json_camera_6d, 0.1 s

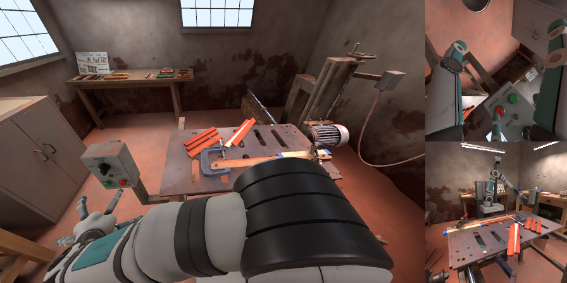R -377 261 509, -45 5 89, -9 -100 1, 158, tips 0 -90 147, 112 -36 129, 53 72 147, -53 73 147, -112 -36 129. Base. Head -7 40. Camera 630, 0 -77 -64
{"arm": {"position": [-0.377, 0.261, 0.509], "rotation": [-0.889, 0.080, -0.452, -0.092, -0.996, 0.006], "gripper": 0.158, "thumb": [0.000, -0.090, 0.147], "index": [0.112, -0.036, 0.129], "middle": [0.053, 0.072, 0.147], "ring": [-0.053, 0.073, 0.147], "little": [-0.112, -0.036, 0.129]}, "base": [0.000, 0.000, 0.000], "head": [-0.122, 0.697]}

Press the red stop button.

{"arm": {"position": [-0.357, 0.261, 0.492], "rotation": [-0.894, 0.058, -0.444, -0.094, -0.994, 0.059], "gripper": 0.158, "thumb": [0.000, -0.090, 0.147], "index": [0.112, -0.036, 0.129], "middle": [0.053, 0.072, 0.147], "ring": [-0.053, 0.073, 0.146], "little": [-0.113, -0.036, 0.129]}, "base": [0.000, 0.000, 0.000], "head": [-0.122, 0.697]}
